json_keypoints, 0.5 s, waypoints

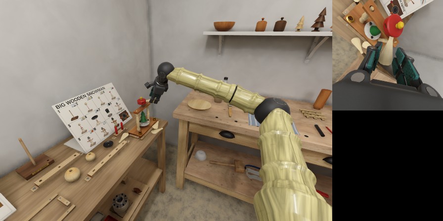R 886 -410 1051, 57 4 -82, 76 -41 50, 38. Base. Head -31 28. Camera 129 -48 1415, 76 -45 -48, -51 -86 0
{"arm": {"points": [818.0, -415.3, 1149.9, 864.1, -398.1, 1036.7, 907.8, -421.9, 1065.6]}, "base": [0.0, 0.0, 0.000], "head": [-0.537, 0.496]}

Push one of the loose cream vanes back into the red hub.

{"arm": {"points": [824.2, -405.1, 1149.4, 874.0, -389.9, 1038.7, 910.3, -409.7, 1062.7]}, "base": [-0.2, 0.0, 0.000], "head": [-0.535, 0.497]}
